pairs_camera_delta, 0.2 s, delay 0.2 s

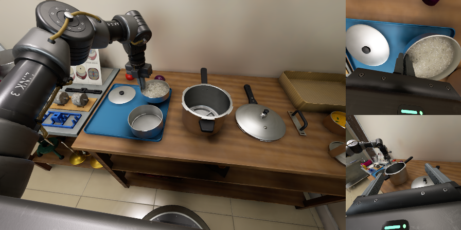R 435 -3 324, -61 -56 57, 80 -41 45, 110. L -156 -147 715, -1 65 76, 96 22 -17, 4. Base. Head 8 49. Camera 520, 0 -65 -76

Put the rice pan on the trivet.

R: position x=+0 y=+0 z=+0 | L: position x=+0 y=-6 z=-7 rotation rx=+0.0 ry=+0.8 rz=-0.6 grip=-4 | base forward=+0 left=+0 turn_left=+0.0
